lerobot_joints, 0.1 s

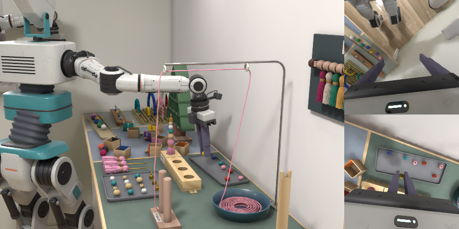R joints 98 134 -95 66 -92 81 -23, -25 -789 58, 10 -10 -99, -71 -71 0, 17. L joints 126 40 -101 100 -61 98 -121, 420 180 289, 0 0 -100, 0 100 0, 128. Torso joints 332. Base. Camera -1427 -1182 548, 91 34 -23, 35 -94 0
{"right_j1.pos": 97.7, "right_j2.pos": 134.0, "right_j3.pos": -94.6, "right_j4.pos": 66.4, "right_j5.pos": -92.2, "right_j6.pos": 81.0, "right_j7.pos": -22.7, "right_grip.pos": 13, "left_j1.pos": 126.1, "left_j2.pos": 40.0, "left_j3.pos": -100.8, "left_j4.pos": 99.8, "left_j5.pos": -60.8, "left_j6.pos": 98.1, "left_j7.pos": -120.6, "left_grip.pos": 100, "t1.pos": 332.4, "forward.pos": 0.0, "left.pos": 0.0, "turn_left.pos": 0.0}

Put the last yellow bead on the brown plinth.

{"right_j1.pos": 92.5, "right_j2.pos": 134.4, "right_j3.pos": -86.3, "right_j4.pos": 69.4, "right_j5.pos": -89.5, "right_j6.pos": 87.2, "right_j7.pos": -22.2, "right_grip.pos": 9, "left_j1.pos": 126.4, "left_j2.pos": 39.9, "left_j3.pos": -100.6, "left_j4.pos": 99.5, "left_j5.pos": -60.6, "left_j6.pos": 98.5, "left_j7.pos": -120.8, "left_grip.pos": 100, "t1.pos": 329.6, "forward.pos": -0.1, "left.pos": 0.0, "turn_left.pos": 0.0}
